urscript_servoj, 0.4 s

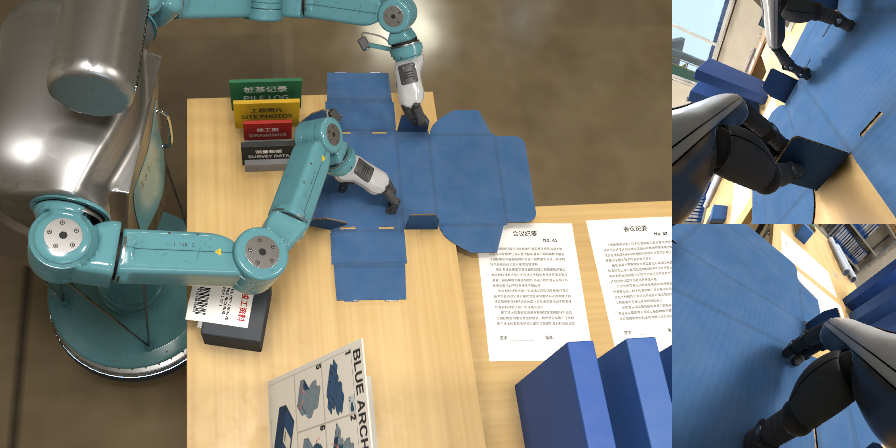R joints 85 -3 -92 75 36 -89 96, 560 62 16, 2 0 -100, 97 -25 2, 90, tips 15 -6 124, 21 99 125, 4 99 125. L joints 61 35 -33 68 88 -68 -79, 648 235 58, 37 -13 -92, -14 97 -19, 0, tips 15 -38 124, 20 -51 125, 4 -52 125. Torso joints 228. Base. Camera 479 -662 1453, 2 41 -91, 99 10 6
servoj([1.4759, -0.0601, -1.5989, 1.3160, 0.6260, -1.5497, 1.6795]) # right
rq_move(16) # right
set_thumb([0.015, -0.006, 0.124]) # right
set_index([0.021, 0.099, 0.125]) # right
set_middle([0.004, 0.099, 0.125]) # right
servoj([1.0731, 0.6116, -0.5778, 1.1878, 1.5350, -1.1943, -1.3720]) # left
rq_move(255) # left
set_thumb([0.015, -0.038, 0.124]) # left
set_index([0.020, -0.051, 0.125]) # left
set_middle([0.004, -0.052, 0.125]) # left
set_torso([0.228])
set_base([0.000, 0.000, 0.0000])

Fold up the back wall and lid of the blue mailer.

servoj([1.4569, -0.0595, -1.6053, 1.2901, 0.6328, -1.5174, 1.6668]) # right
rq_move(24) # right
set_thumb([0.016, 0.000, 0.125]) # right
set_middle([0.006, 0.104, 0.126]) # right
servoj([1.0605, 0.6588, -0.5797, 1.2959, 1.5538, -1.2692, -1.2207]) # left
set_thumb([0.016, -0.050, 0.120]) # left
set_index([0.020, -0.044, 0.122]) # left
set_middle([0.004, -0.047, 0.123]) # left
set_torso([0.227])
set_base([0.000, 0.000, 0.0004])
